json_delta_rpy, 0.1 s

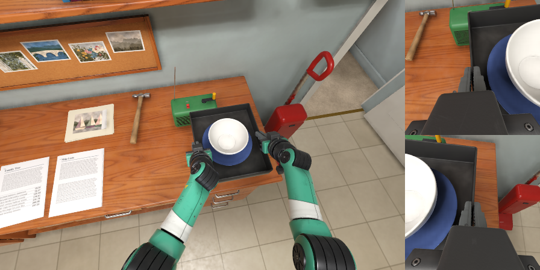R 611 -225 1048, 70 13 -70, 18 -98 1, 4. L 565 27 1048, 70 13 -71, 19 -98 0, 4. Base. Head 0 63. Camera 263 0 1723, 45 0 -89, 0 -100 0

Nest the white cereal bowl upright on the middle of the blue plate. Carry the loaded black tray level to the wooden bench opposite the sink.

{"right": {"position": {"x": 0.1, "y": -0.1, "z": -9.4}, "grip": 0.00}, "left": {"position": {"x": -0.6, "y": 0.0, "z": -9.4}, "grip": 0.00}}
